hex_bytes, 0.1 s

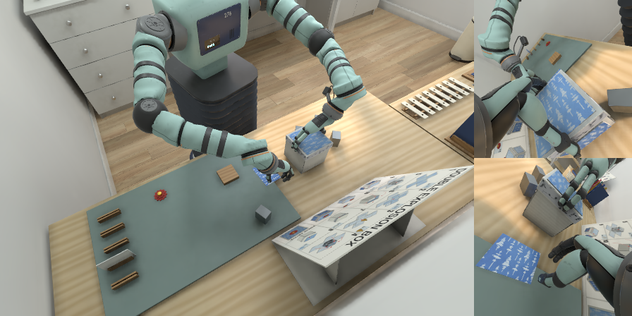R 86 698 427, -9 100 -3, 96 10 25, 35, tips 12 16 105, 18 63 105, 3 64 105. L 202 646 540, 0 100 0, 87 0 49, 81, tips 13 23 96, 18 -101 97, 3 -100 98. Base. Camera 740, -5 80 60, 100 7 0

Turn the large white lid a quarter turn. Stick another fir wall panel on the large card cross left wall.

7E77FE81980B7EA7738CC800800800800800800800800800800800800800800800003800800800800800800800800800800800800
